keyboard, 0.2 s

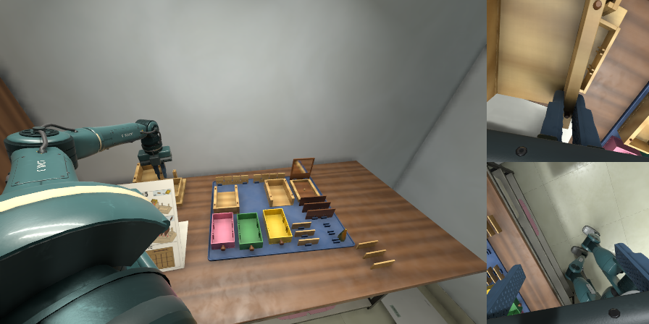R 432 205 -7, 0 100 -1, 0 -1 -100, 110. L -340 458 580, 0 100 0, 94 0 34, 11. Base. Head 40 34. Camera 625, 0 56 83, 100 0 0

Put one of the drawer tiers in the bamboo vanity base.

L> a10 f6 x11
